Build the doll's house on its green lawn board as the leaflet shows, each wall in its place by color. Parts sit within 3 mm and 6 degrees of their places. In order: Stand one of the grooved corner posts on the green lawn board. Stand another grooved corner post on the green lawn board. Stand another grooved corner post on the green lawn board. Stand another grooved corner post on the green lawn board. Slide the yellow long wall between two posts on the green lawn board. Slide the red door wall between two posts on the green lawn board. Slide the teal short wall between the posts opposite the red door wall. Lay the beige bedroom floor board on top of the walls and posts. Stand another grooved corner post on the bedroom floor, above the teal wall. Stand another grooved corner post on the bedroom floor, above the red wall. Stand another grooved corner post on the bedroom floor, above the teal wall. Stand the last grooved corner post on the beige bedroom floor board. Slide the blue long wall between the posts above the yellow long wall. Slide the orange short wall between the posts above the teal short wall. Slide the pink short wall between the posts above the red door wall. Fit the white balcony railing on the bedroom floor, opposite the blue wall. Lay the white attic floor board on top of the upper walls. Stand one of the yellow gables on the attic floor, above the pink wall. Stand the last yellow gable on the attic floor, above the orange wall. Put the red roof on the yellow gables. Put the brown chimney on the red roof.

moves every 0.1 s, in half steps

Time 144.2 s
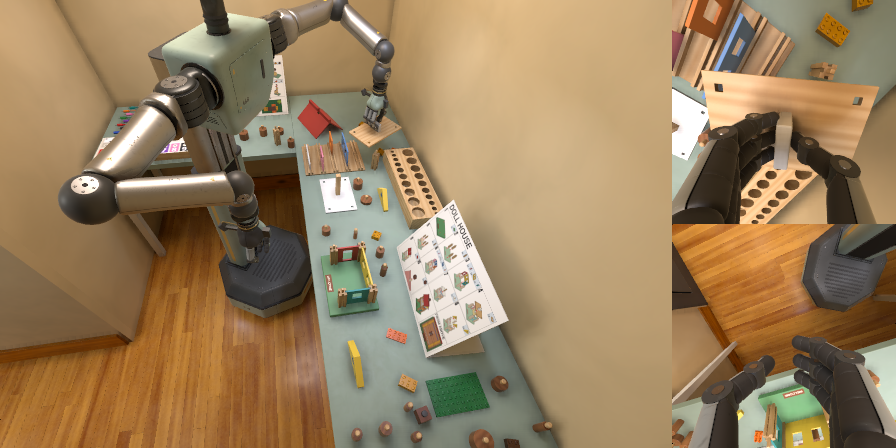C551 R442707393500600500511500599020t500480645i523518646m500518647r477518646e380613361 L549707573500600501577499564010t500513644i523486647m500486646r477486646e503606619

L460490428500550500500
L460488430500548502500e531484467
L460488430500550502500e534480460
L463490432500550502500
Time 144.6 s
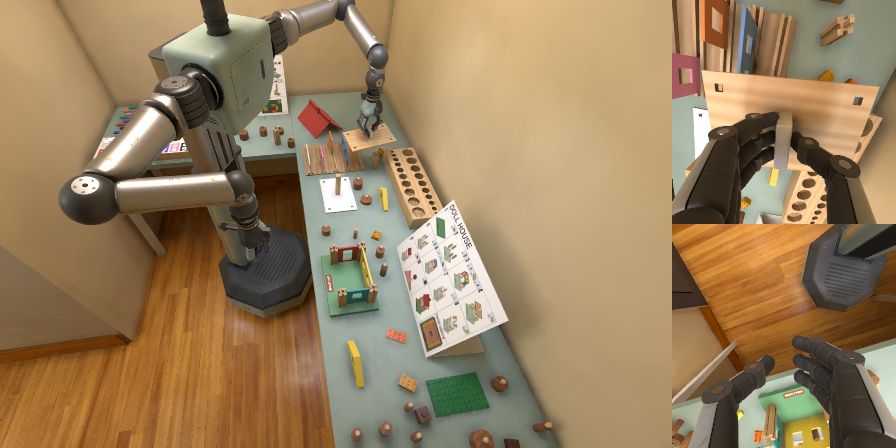C551 R442707393500600500511500599020t500480645i523518646m500518647r477518646e380613361 L541705556500600502595499531010t500513644i523486647m500486646r477486646e509603612

L463490432500548502500
L462490430500548500500
R498498502 L463490432500550500500t500477488i500515494
L463490432500550502500e535484436
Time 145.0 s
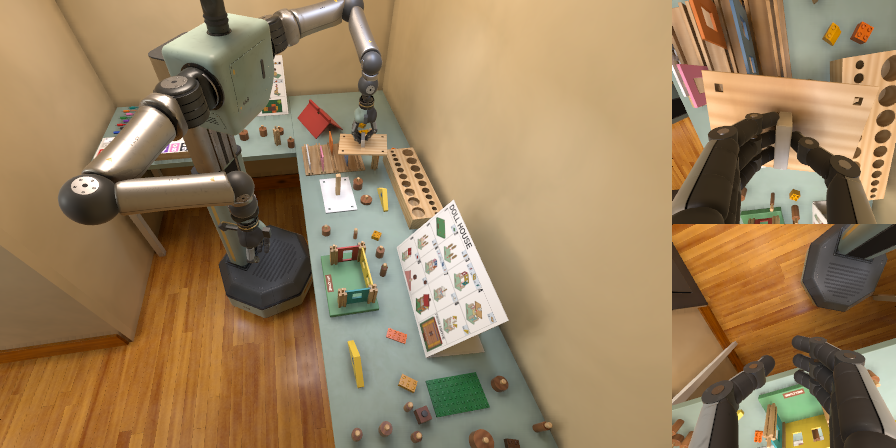C551 R442707393500600500511500599020t500480645i523518646m500518647r477518646e380613361 L533703539501600502599500489010t500513644i523486647m500486646r477486646e517601602

L463490432500548502500
L462490430500550502500
L462490430500550502500
L462488430500550502500
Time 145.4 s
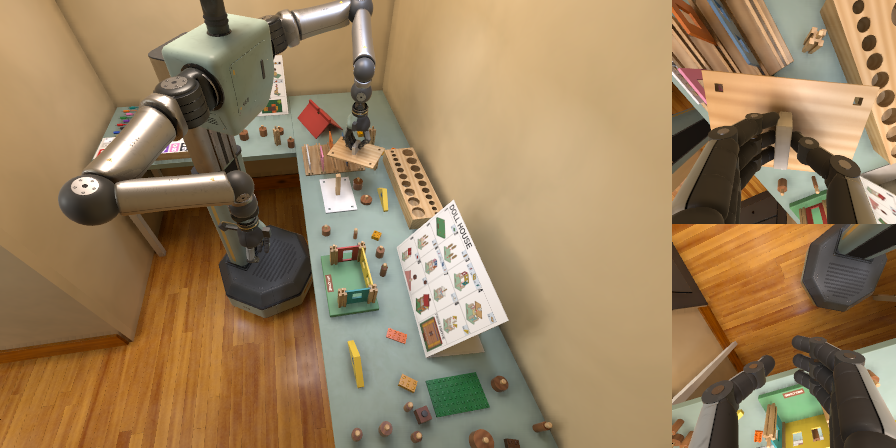C551 R442707393500600500511500599020t500480645i523518646m500518647r477518646e380613361 L525702523500600503588501453010t500513644i523486647m500486646r477485646e524598587

L460488430500550502500e523484417
L460490428500550500500e519482412
L462490426500548500500
L460490424500548502500
